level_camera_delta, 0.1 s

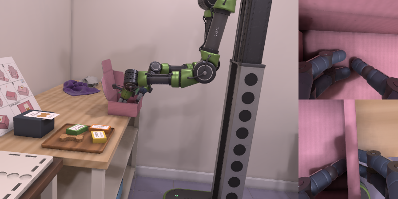R -51 396 1591, -42 90 6, 6 -4 100, 5, tips 0 -8 142, 12 15 147, -12 14 146. L -126 396 1445, -31 91 26, 17 -22 96, 4, tips 0 14 146, 12 -12 147, -12 -3 141. Base. Camera 414, 2 22 97, 100 -8 0

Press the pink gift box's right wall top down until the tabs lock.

R499501500500500500495t500504498i500495498m500496499 L503512503500500499513t500500500i500498501m500474512 B500500500
